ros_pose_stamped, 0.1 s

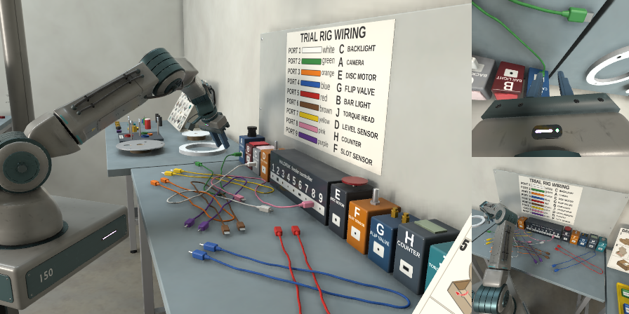R 227 730 928, 20 46 -87, -92 40 1, 30. Base. Camera 768 -618 1237, -33 91 -24, 94 34 0
pose: {position: {x: 0.2266, y: 0.7297, z: 0.9278}, orientation: {x: -0.527, y: 0.810, z: 0.144, w: 0.214}}
gripper: {position: 0.0298}
base: {forward: 0.0000, left: 0.0000, turn_left: 0.000}

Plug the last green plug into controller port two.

pose: {position: {x: 0.2126, y: 0.7205, z: 0.9266}, orientation: {x: -0.632, y: 0.731, z: 0.172, w: 0.193}}
